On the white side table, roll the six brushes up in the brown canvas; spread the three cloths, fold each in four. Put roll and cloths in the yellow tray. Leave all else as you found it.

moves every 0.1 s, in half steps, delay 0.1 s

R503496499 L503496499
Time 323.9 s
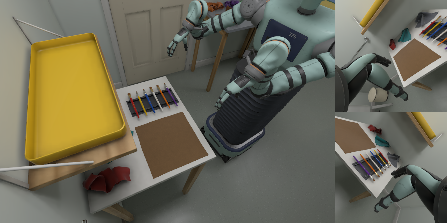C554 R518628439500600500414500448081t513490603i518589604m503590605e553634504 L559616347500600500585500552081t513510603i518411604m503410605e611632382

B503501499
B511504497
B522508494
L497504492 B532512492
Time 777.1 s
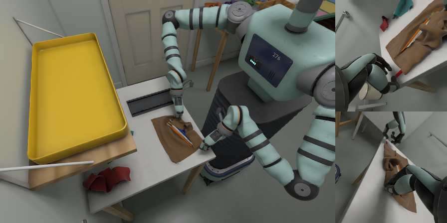C554 R520674370500600500507500400000t512536604i518540605m503538605e509598459 L549673328500600500581500559009t514476590i515445591m505463562e611638281

L501508503e499498502
L502508501498500499500e497498501
L502508501
L501508503
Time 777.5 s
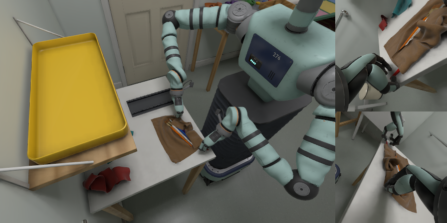C554 R520674370500600500507500400000t512536604i518540605m503538605e509598459 L549675328500600499581500559009t514476590i515445591m505463562e611638281

L501508503
L500506500
hold
hold
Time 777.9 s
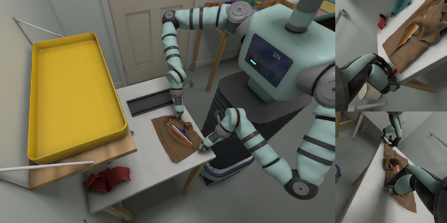C554 R520674370500600500507500400000t512536604i518540605m503538605e509598459 L549677329500600500581500559009t514476590i515445591m505463562e611639281

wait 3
L502498501
hold
L502500501
hold
hold
L502498501
L502500501
hold
L502498501
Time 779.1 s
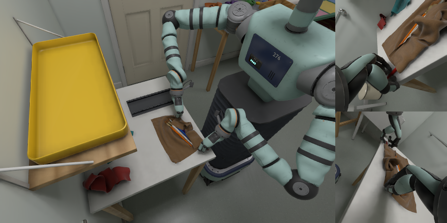C554 R520674370500600500507500400000t512536604i518540605m503538605e509598459 L549678329500600500581500559009t514476590i515445591m505463562e611639281

Li500500501
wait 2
Lt500496500i500503500
Li500505500
L502498501t500496500
Li500504500
Li500504500
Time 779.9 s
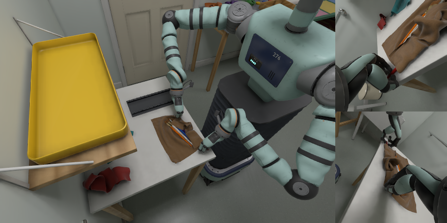C554 R520674370500600500507500400000t512536604i518540605m503538605e509598459 L549678329500600500581500559003t514472590i515450591m505463562e611639281

Lt500499500i500504500
Lt500497500i500504500
Lt500496500i500504500
Lt500499499i500501499
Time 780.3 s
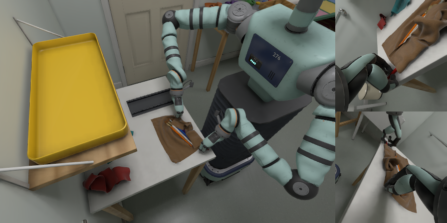C554 R520674370500600500507500400000t512536604i518540605m503538605e509598459 L549678329500600500581500559000t514471591i516453591m505463562e611639281

Lt501496497i501504497m500500498
Lt502493495i502507495m500500497
Lt501492496
L502498501i501508497m500500497
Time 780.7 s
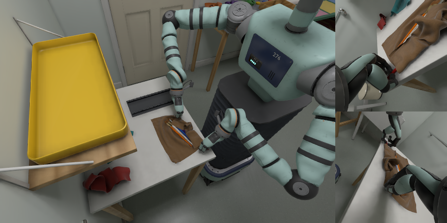C554 R520674370500600500507500400000t512536604i518540605m503538605e509598459 L549678329500600500581500559000t515469589i517455590m505463560e611639281

Lm500500497
Lt501492497
Li501507496m500500497
hold
hold
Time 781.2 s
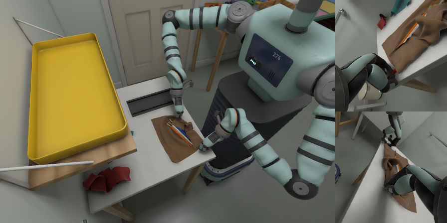C554 R520674370500600500507500400000t512536604i518540605m503538605e509598459 L549678329500600500581500559000t515469590i516455591m505463556e611639281

Lm500500498
hold
hold
Lm500499499
hold
hold
hold
hold
hold
L502500501
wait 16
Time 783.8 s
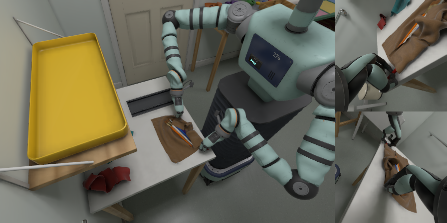C554 R520674370500600500507500400000t512536604i518540605m503538605e509598459 L549678329500600500581500559000t515469590i516455591m505462553e611639281

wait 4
R502498501t503515494i498489495m501496497 L503500499
R501498503m501495497 L504500497
R499498506t503515494 L504500496
R499498506 L505498494
R499498506 L505498494
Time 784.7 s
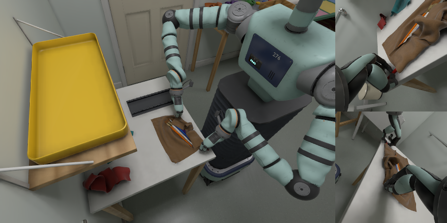C554 R519674371500600500507500400000t512537604i520539604m503538605e509597459 L549678328500600500581500559000t515469590i516455591m505462553e611638281

R500498509t502514494 L505498494
R499498511 L506498492502498501500
R499498511 L506498492
R500498509 L505498494500500500500
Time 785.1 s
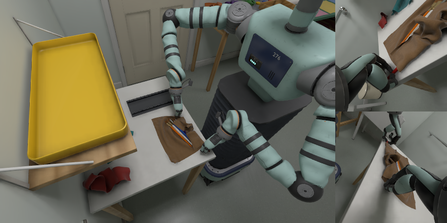C554 R518674373500600500507500400000t512537604i520539604m503538605e509597461 L550678326500600500580500559000t515469590i516455591m505462553e613638280

R498498508 L505498494i501508495
R498498508 L506498492
R500498509 L507498495
R500498509t502509497i497495498m500498498 L506498496
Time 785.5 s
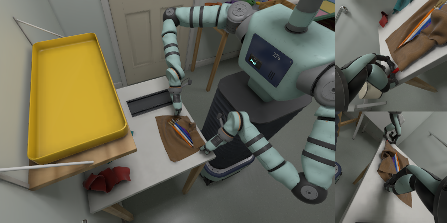C554 R518674375500600500507500400000t512537604i520539604m503538605e509596462 L551678325500600500581500559000t515469590i522456591m505462553e614636278

R498498508t502510496i496493497m501496498 L504498496
Rt502514494i496490495m501494497 L504498496
R501498503t503515494
hold
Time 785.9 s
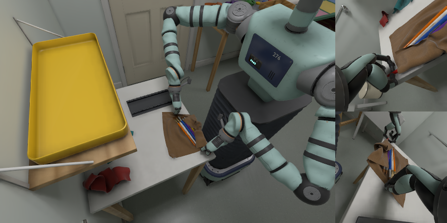C554 R517674376500600500507500400000t512537604i518540605m505538605e510595463 L552678324500600500581500559000t514469590i522456591m505462553e615636277

Rm499495497 Lt503493497
R502498501 Li496508494
hold
hold
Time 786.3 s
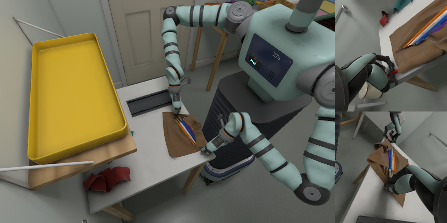C554 R517674376500600500507500400000t512537604i519540605m504537605e510595464 L552678324500600500581500559000t515469590i519456591m505462553e615636277

hold
Li500508495
hold
hold
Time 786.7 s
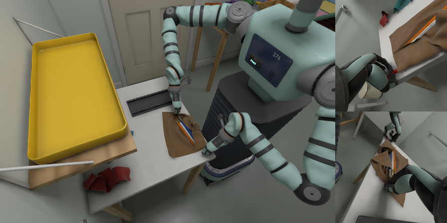C554 R517674376500600500507500400000t512538604i519539605m504537605e510595464 L552678324500600500581500559000t515469590i516455591m505462553e615636277

L501498498
Lt504492496i502507495
hold
hold
